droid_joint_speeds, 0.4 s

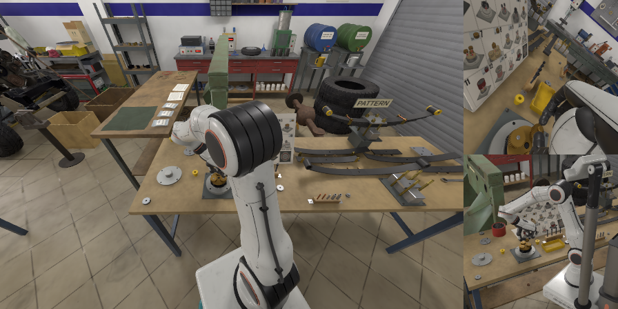R joints -9 16 109 -60 96 108, 505 -56 105, -1 -1 -100, -45 -89 1, 6, tips 24 47 155, 25 84 157, 9 64 89, -14 61 79, -31 59 72. Torso joints 508. Base. Camera 16 122 720, 66 -31 -69, -42 -91 0

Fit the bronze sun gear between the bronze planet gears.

[-0.08, 0.04, -0.01, 0.03, -0.05, 0.04, 1.00, 0.000, 0.000, 0.000, 0.000, 0.000, 0.000, 0.000, 0.000, 0.000, 0.000, 0.000, 0.000, 0.000, 0.000, 0.000, 0.000, 0.000, 0.000, 0.000]
